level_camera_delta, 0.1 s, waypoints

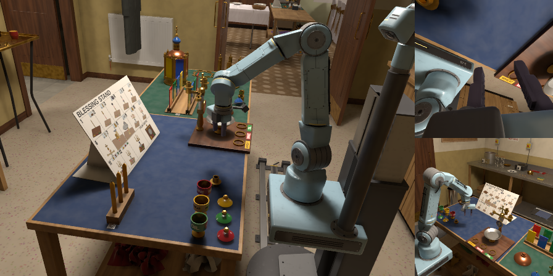R 90 573 1095, 5 100 4, -60 0 80, 39. Base. Camera 731, 3 48 88, 100 -6 0

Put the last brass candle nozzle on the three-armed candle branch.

R495531451498500503500 B500500500
